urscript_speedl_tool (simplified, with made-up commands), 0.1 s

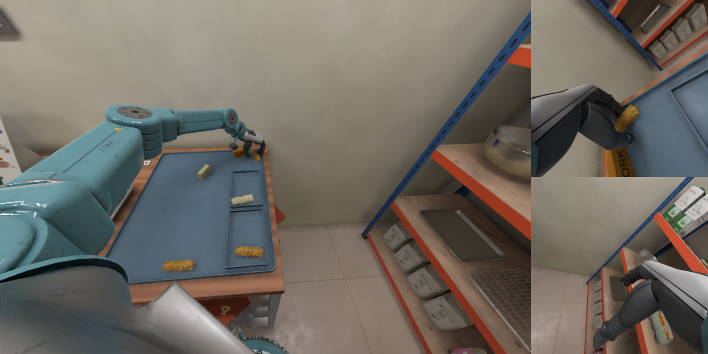R 459 218 95, 0 100 0, 52 0 85, 96, tips 15 -12 123, 21 106 124, 4 106 125. L -51 467 628, -8 98 17, -91 0 -42, 35, tips 15 -22 125, 22 -72 126, 4 -72 125. Base. Head 32 44. Camera 489, 0 69 72, 100 0 0

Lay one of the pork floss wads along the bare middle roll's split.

right: speedl(in_tool([0.000, 0.000, 0.000, 0.00, 0.00, 0.00]), a=5)
right: rq_move(0)
right: set_thumb([0.000, 0.000, 0.000])
right: set_index([0.000, 0.000, 0.000])
right: set_middle([0.000, 0.000, 0.000])
left: speedl(in_tool([0.000, 0.000, 0.000, 0.00, 0.00, 0.00]), a=5)
left: rq_move(183)
left: set_thumb([0.008, -0.071, 0.000])
left: set_index([-0.010, 0.061, 0.000])
left: set_middle([0.000, 0.051, 0.000])
set_base([0.000, 0.000, 0.00])
set_head([0.00, 0.00])
